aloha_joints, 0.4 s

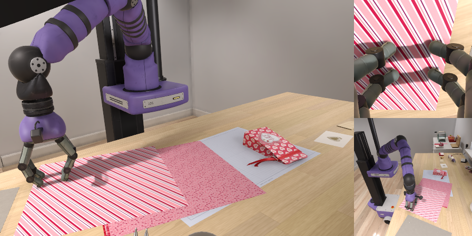R joints 30 59 -35 77 -143 -55 -147, 442 -460 775, 0 -1 -100, -27 -96 1, 36, tips 18 -26 146, 18 26 147, -18 26 146, -18 -26 146. Torso joints 475. Camera 1075 -548 1076, -78 55 -30, 59 81 -5
[0.531, 1.034, -0.617, 1.337, -2.495, -0.965, -2.574, 0.29, 0.018, -0.026, 0.146, 0.018, 0.026, 0.147, -0.018, 0.026, 0.146, -0.018, -0.026, 0.146, 0.475]

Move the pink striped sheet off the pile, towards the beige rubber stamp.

[0.556, 0.874, -0.570, 1.688, -2.506, -0.770, -2.870, 0.29, 0.018, -0.026, 0.147, 0.018, 0.026, 0.147, -0.018, 0.026, 0.147, -0.018, -0.026, 0.147, 0.474]
